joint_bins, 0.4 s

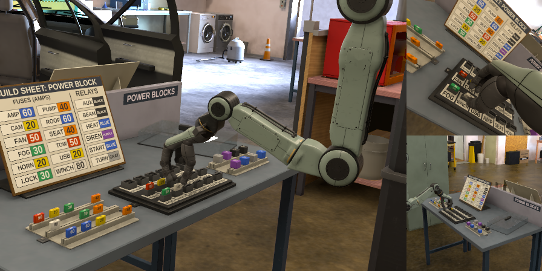R joints -14 -5 119 -8 -78 12, 520 102 70, 0 0 -100, 100 3 0, 24, tips 20 35 148, 31 77 150, 8 78 150, -13 48 80. Torso joints 780. Base. Camera -454 1342 613, 57 -78 -25, -80 -60 8

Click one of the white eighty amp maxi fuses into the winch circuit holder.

129 126 121 128 137 129 29 128 132 128 128 123 128 128 122 128 128 128 128 128 128 128 128
